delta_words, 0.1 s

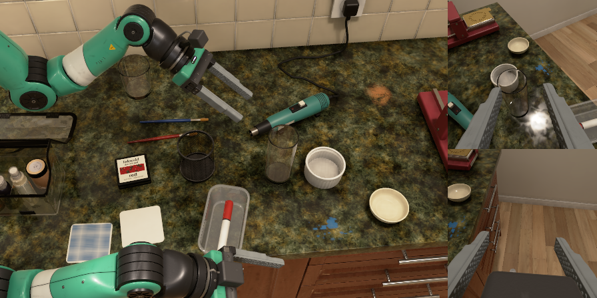R 89 785 274, 84 54 7, 9 0 -100, 80. L 32 742 627, 77 57 -28, -34 1 -94, 50. Base. Camera 1896, 0 82 57, 100 0 0

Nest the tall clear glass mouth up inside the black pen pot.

L right 3 down 5 away 1 tipaway 0 open 30 B500500500
